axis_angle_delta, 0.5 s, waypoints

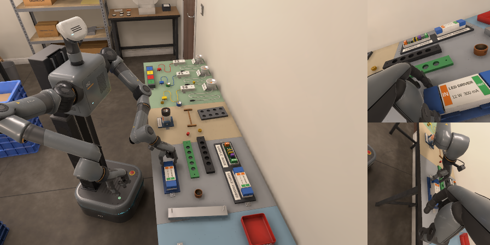R 442 -443 149, 31 -18 -94, 29 95 -8, 17, tips 17 23 123, 26 69 125, 6 44 75, -13 40 66. L 570 -166 38, 13 -28 -95, -83 -56 5, 30, tips 15 -11 123, 26 -70 125, 6 -45 63, -14 -43 56. Base. Camera 844 -959 1050, -18 73 -65, 97 24 0

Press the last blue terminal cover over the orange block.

right position: 0.3 -0.1 -0.1; rotation: 0.31 0.95 0.05 0.2; thumb: 0.0 0.0 0.0; index: 0.0 0.0 0.0; middle: 0.0 0.0 0.0; ring: 0.0 0.0 0.0
left position: 0.2 -0.1 -0.4; rotation: 0.97 0.24 -0.10 0.5; gripper: 1.4; thumb: 0.5 -3.8 -0.9; index: -0.3 3.5 -1.5; middle: 0.0 0.0 0.0; ring: 0.0 0.1 0.0
base: 0.0 0.0 0.0
